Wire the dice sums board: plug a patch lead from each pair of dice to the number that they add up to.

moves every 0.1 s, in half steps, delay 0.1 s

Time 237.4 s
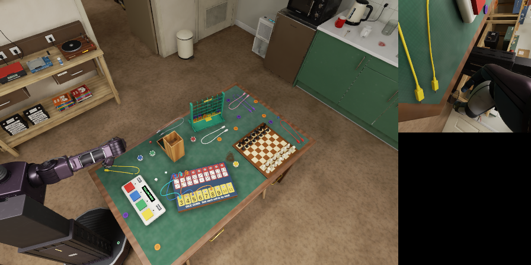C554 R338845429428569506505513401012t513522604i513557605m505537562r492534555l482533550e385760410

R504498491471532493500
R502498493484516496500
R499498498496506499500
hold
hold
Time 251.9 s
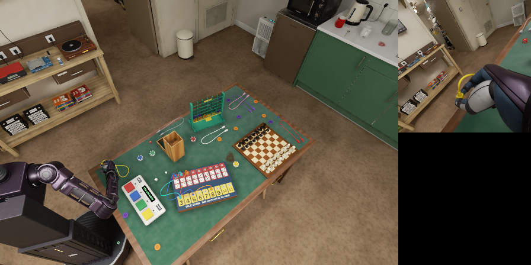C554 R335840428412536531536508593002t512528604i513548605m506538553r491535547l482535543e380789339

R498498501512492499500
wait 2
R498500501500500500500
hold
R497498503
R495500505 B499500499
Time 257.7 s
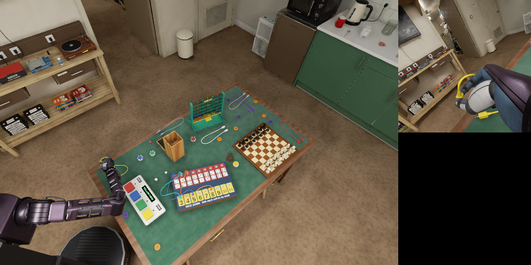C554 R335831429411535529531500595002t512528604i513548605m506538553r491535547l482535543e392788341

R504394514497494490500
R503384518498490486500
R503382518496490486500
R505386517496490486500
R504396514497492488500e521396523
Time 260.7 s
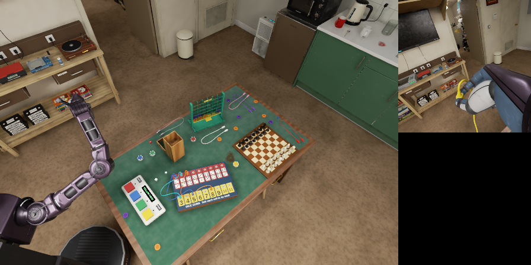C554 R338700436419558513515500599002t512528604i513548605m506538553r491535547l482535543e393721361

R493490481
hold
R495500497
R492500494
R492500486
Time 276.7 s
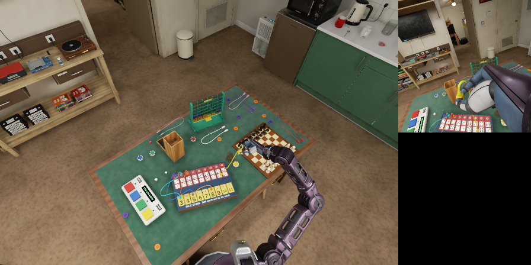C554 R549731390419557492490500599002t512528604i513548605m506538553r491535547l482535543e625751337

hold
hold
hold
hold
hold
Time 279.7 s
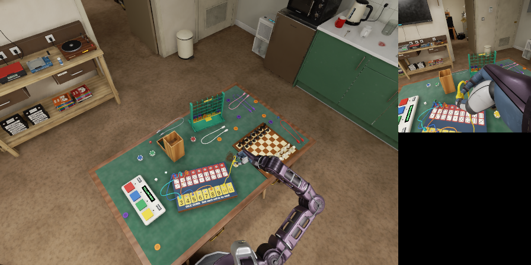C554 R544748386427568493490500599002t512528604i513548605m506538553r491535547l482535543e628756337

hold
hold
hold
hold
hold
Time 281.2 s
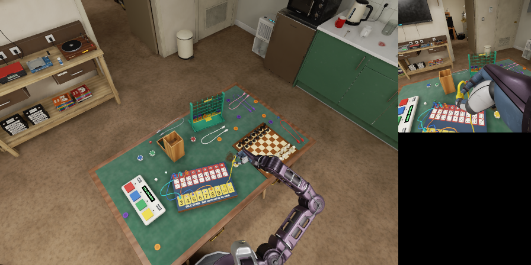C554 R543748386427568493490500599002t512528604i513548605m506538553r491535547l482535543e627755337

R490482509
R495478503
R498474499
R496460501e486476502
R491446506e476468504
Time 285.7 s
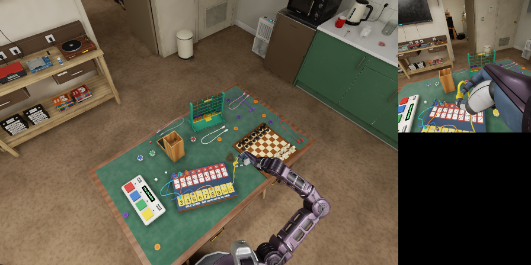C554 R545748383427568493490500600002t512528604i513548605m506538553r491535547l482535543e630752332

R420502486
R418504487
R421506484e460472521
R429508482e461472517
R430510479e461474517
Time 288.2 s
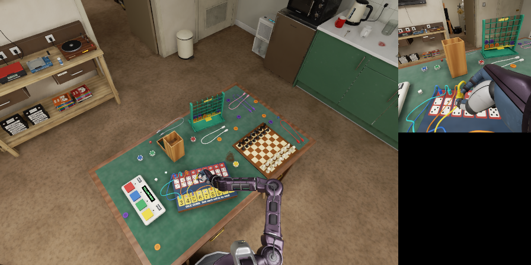C554 R496820396428570496496502600002t512528604i513548605m506538553r491535547l482535543e593772358

R470578581500504500500
R473570576e431542506
R481560567e433530504
R488550557
R493546550
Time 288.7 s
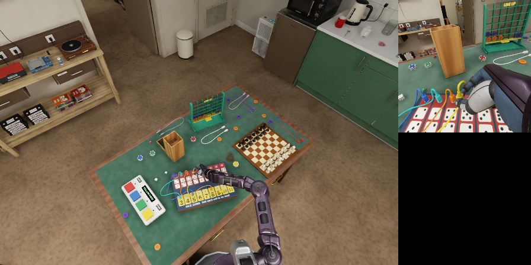C554 R490838414428570496497503600002t512528604i513548605m506538553r491535547l482535543e578782360

R495538545
R496534540
R497518528
R497504513502502499500
hold
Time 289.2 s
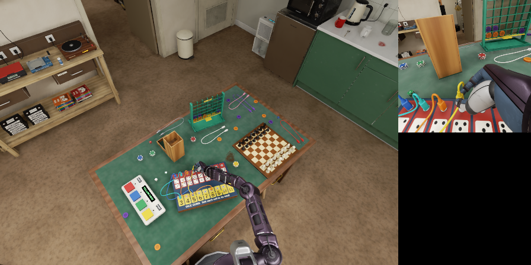C554 R489846423428569496498503600002t512528604i513548605m506538553r491535547l482535543e565786359

hold
hold
R498506494
R498512492502502499500
R498514492
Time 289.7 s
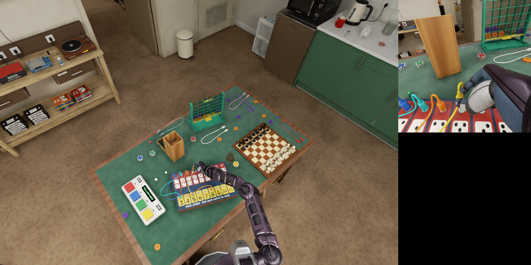C554 R490847423428570497498502600002t512528604i513548605m506538553r491535547l482535543e565786359

R499510496
R499508498
R499508498
R499506498
hold
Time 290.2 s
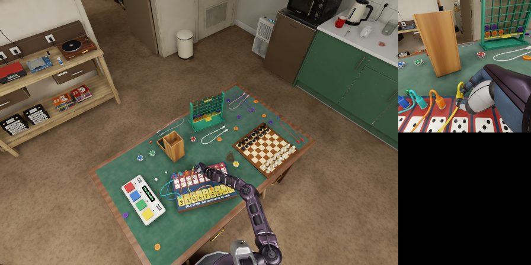C554 R490849423428570498499501600002t513528604i513548605m506538553r491535547l482535543e566790359

hold
hold
R497508497t502520492i504480491r500501500
R497514497502500501500t503524490i505476488
R498518494t503525489
R498520494502500499500
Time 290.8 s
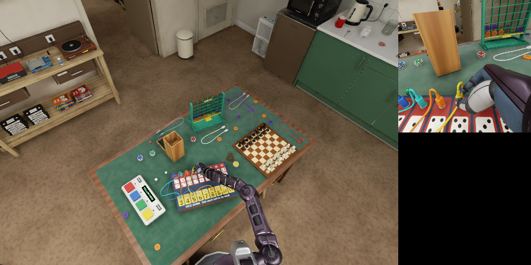C554 R489850422428569499499501600001t513528604i514547605m506538553r491536547l482535543e566791359

R498520494i505476488
R498522494
R498526492
R498528492
R496526493
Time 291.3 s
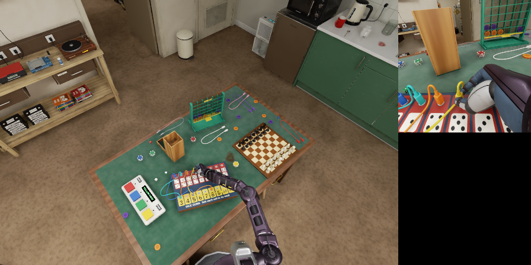C554 R490852422428569500499500600001t515529604i514547605m506538553r491536547l482535543e567795358

hold
R495520495499498498500
hold
hold
hold
R496522493
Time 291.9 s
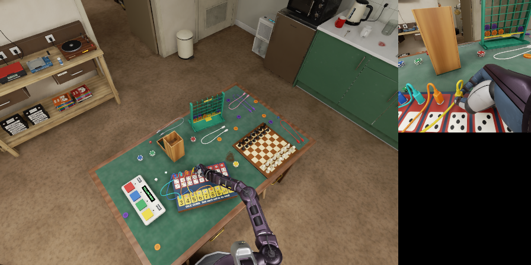C554 R490853422427569500499499600001t516530604i514548605m506538553r491536547l482535543e567796358

R496524493
hold
R496524493
hold
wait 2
R495510497t498520492i504477489
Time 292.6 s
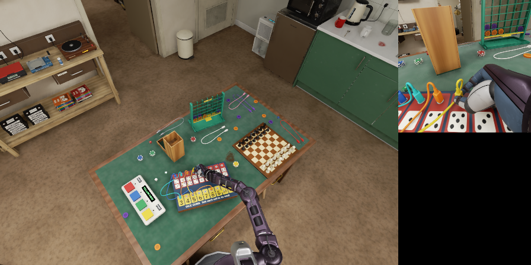C554 R490853422427569500499499600000t517530603i513548606m506538553r491536547l482535543e567797357

R496500501t498515495i503483493
R494500502t500505498i501494498
Rt500500499i499501500
Rt501498499i499504500
Rt500497500i499506500
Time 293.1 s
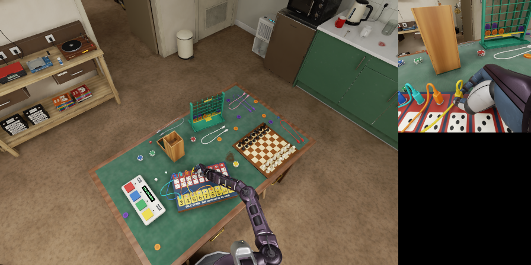C554 R490853422428569499499500600003t517527604i514549606m506538553r491536547l482535543e566795358

Rt498494501i499509500m500498503r500499504l500499503
R499498498t496493501i499507500m500499503r500499503
Rt496497501i499505500m500500505r500498506l501498505
R501494498m500500505r500500503l500500503
R516478498m500500503r500500503
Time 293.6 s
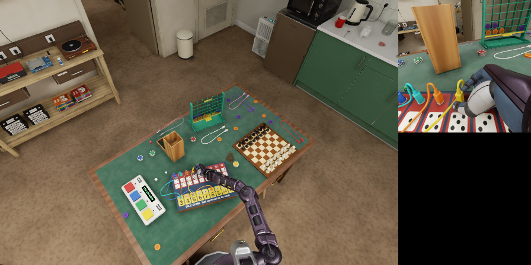C554 R489853422428569499499500600014t514521605i513558605m506537557r492534552l482533547e566795358

R531456498m500500502r500500502l500500501
R541430499i500499500m500500502l500500501
R536414496i500498500e551428513
R526412497r500500501l500500501
R515428496m499500502
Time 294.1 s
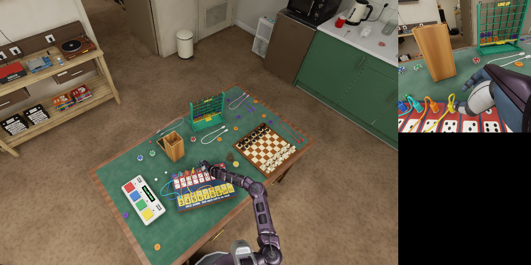C554 R497837423428569500499499600012t513522605i513557605m506537561r492534555l482534549e578783360

R507456496
Rm500500501
R499496498
hold
hold
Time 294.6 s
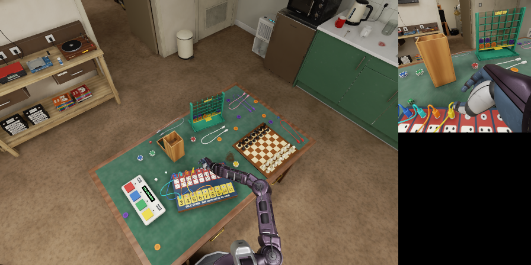C554 R498832423428569499499500600012t513522605i513557605m505537562r492534555l482534549e579778360

R527498493498502492500
R560498490498502484500
R594496487498504478500
R610496485497504474500
R618496483496506470500e576468484
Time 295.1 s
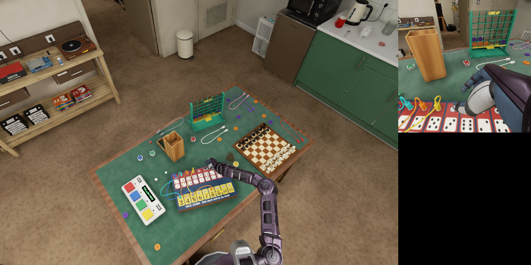C554 R511832421435576500501501600012t513522605i513557605m506537562r492534555l482534549e586773360

R618498483494506469500e583480476
R618498483494504469500e578490475
R616496485494504471500
R618496485496504470500e570488469
R618498483496504470500e566492468
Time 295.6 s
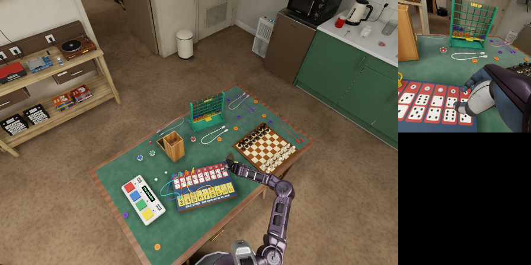C554 R543832418458591499506504600012t513522605i513557605m506537562r492534555l482534549e608767353

R618498483496504470500e562494467
R618498485494504469500e559502466
R618498485494506469500
R616498485494506471500
R614498486496504470500
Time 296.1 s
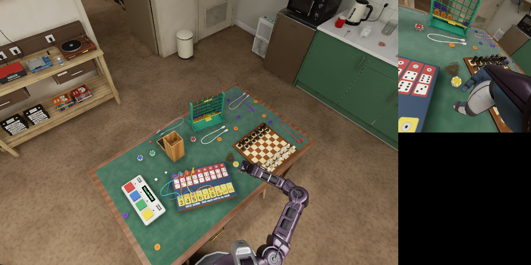C554 R569832415478598497511506599012t513522605i513557605m506537562r492534555l482534549e619767346

R616498485496504470500e545510465
R616498485496504468500
R616498485496506470500
R616498485496506470500
R616500485496506470500
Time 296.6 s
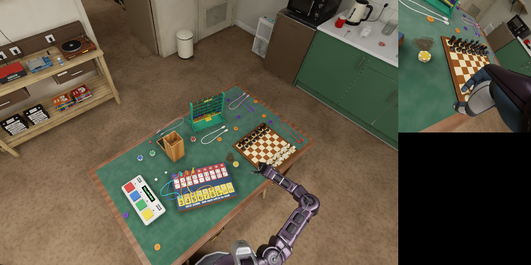C554 R601832411505600494517505598012t513522605i513557605m506537562r492534555l482534549e632769336

R616500485496506470500
R616500485496506468500
R616500485496506468500
R614500486494504471500
R615504488496504470500
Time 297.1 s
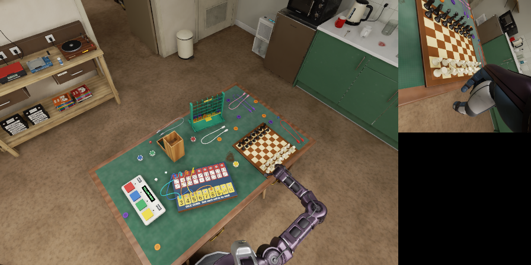C554 R627832408526596490522504597012t513522605i513557605m506537562r492534555l482534549e637771330

R619508487496504470500
R616514485496506470500
R614520486496506470500
R612528486496506470500
R608532486497504472500
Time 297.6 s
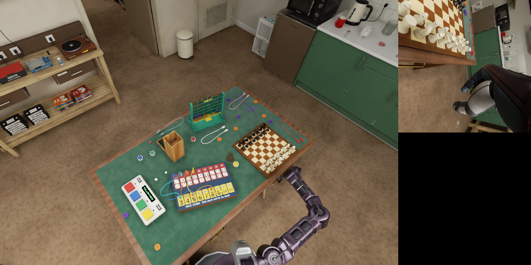C554 R656835405548587485527502596012t513522605i513557605m506537562r492534555l482534549e640774326

R590530488498504476500
R572524491499502480500
R538514496e495516503
Re499512502
R499500498
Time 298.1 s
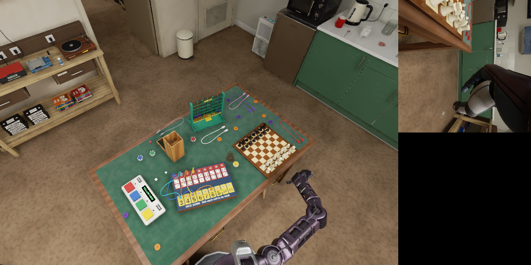C554 R674841403560578482529500596012t513522605i513557605m506537562r492534555l482534549e640778327

hold
hold
B499502502
B497510509
R498496499 B493521518
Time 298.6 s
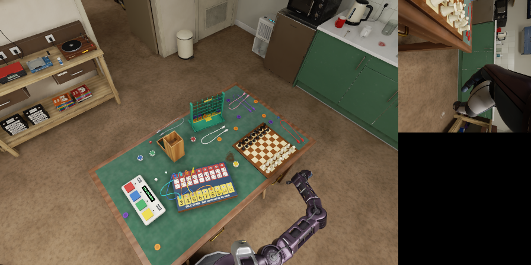C554 R672841404560578483528500596012t513522605i513557605m506537562r492534555l482534549e638778327

B489532528
B485541538
B482549545
B479557552
B477563557
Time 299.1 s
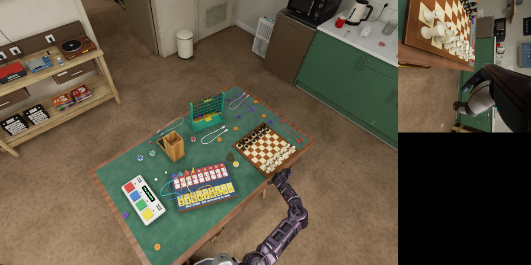C554 R638841406562578490517500599012t513522605i513557605m506537562r492534555l482534549e617778326

B476565559
B476566560
B475566561
B476563558
B478559554
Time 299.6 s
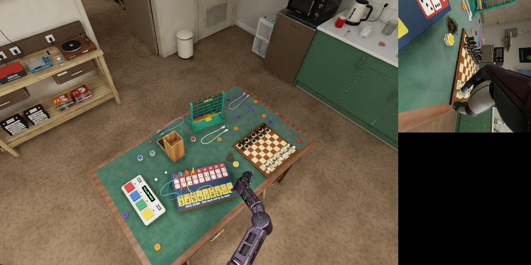C554 R576841401563578503495500600012t513522605i513557605m506537562r492534555l482534549e574778318

B481553548
B484545541
B488535532
B492524522
B495514512
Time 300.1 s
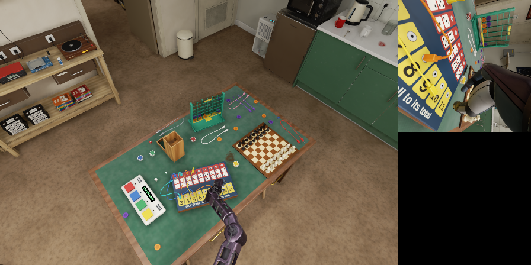C554 R535840388562578512481499598012t513522605i513557605m506537562r492534555l482534549e542779306

hold
hold
hold
hold
hold
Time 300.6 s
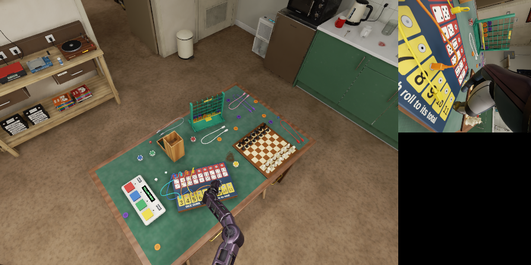C554 R532841387561578513480500598012t513522605i513557605m506537562r492534555l482534549e538779303

hold
hold
hold
R503522497500498500500
R509544495
R510558497499498498500
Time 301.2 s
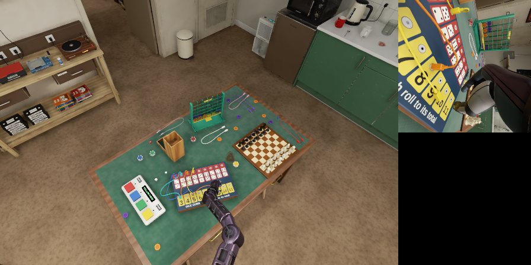C554 R531842387561578513479500598012t513522605i513557605m506537562r492534555l482534549e538779303

R506554498
R499542498
R499532496
R499518496
hold
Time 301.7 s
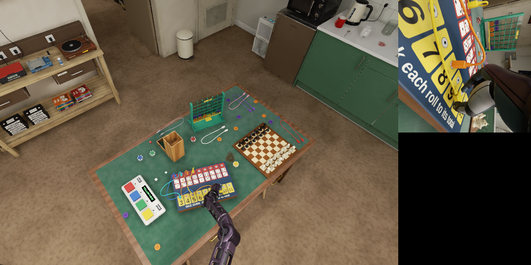C554 R533853387562578514478500598012t513522605i513557605m506537562r492534555l482534549e534783305

hold
R499498498t500506500i501495500l501499501
hold
Rt500506500i500494500
Rt500505500i500494500
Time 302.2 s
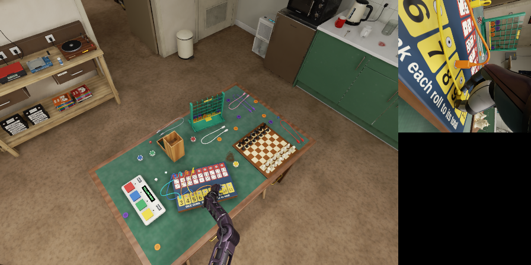C554 R533855387562578514478500598006t513526605i513553606m506537562r492534555l482533550e533784305

Rt500505500i500494500
Rt500502500i500498500
Rt500506498i501493498l500500499
Rt501511495i502488495m500500498r500500498l500500498
Rt502515494i503485494m500500497
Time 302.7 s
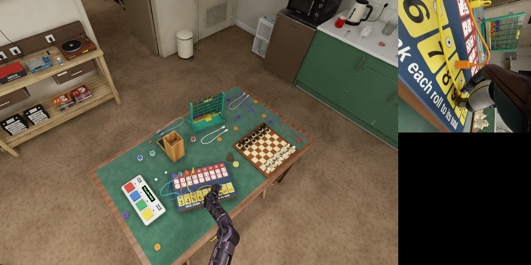C554 R533855387562578514478500598001t513529605i513550606m506537562r492534555l482533550e533784305

Rr500500498l501500498
Rt501515495m500500497r500500498l501500498
Ri502486494r500500498
Rm500500497r500500498l500500498
hold
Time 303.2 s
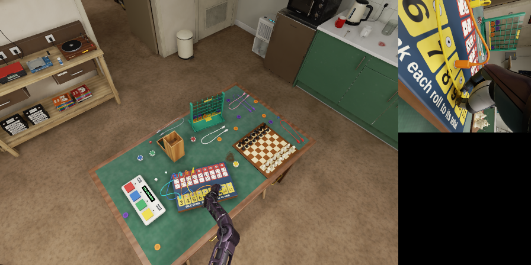C554 R533854387562578514478500598001t512530604i514549605m506537558r492534552l483533547e533784305

Rt503515495m500500497r500500498l500500498
hold
R498498501
Rm500501498r500501498l500501499
hold
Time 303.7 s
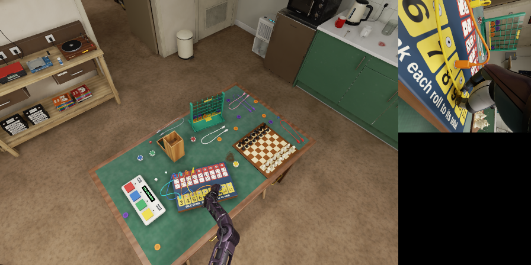C554 R533855387562578514478500598001t513530604i514549605m506537554r492534550l482533545e533784305

hold
R499470498
R498440499501500502500t501515495r500501499l500501499
R491412498502504508500
R481402499504508515500
R468402503509514525500
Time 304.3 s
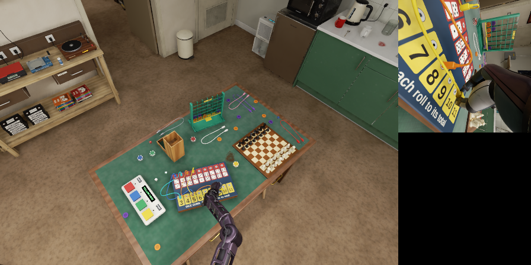C554 R532845387560579514479499598001t512530604i514549605m506538553r492535548l482535543e537780304

R458408505511518532500
R454412506512520536500
R454412506512520536500
R452412507512518536500
R452412507512518536500
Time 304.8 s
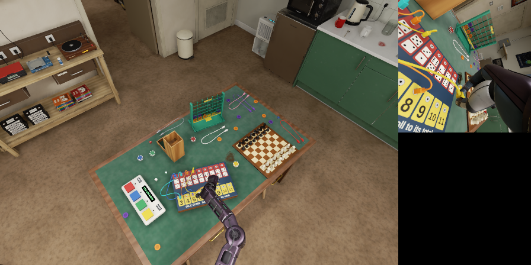C554 R522824389540591514494488599001t512530604i514549605m506538553r492536547l482535543e541776302

R452414507512520536500
R452412507512520536500
R452416505512520536500
R452422505512520536500
R449436503512520536500
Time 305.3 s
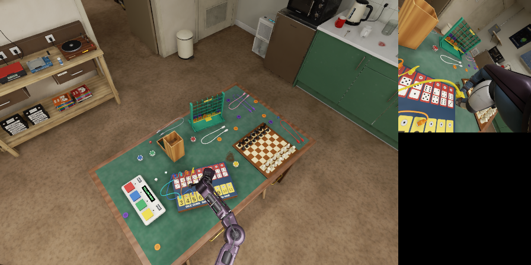C554 R510804391514597518515480597001t512530604i514549605m506538553r492536547l482535543e538771303

R449448503512520536500
R447462504514520536500
R447470504514520536500e483486507
R443476503514518536500t504515495r499501499
R445478502512518538500
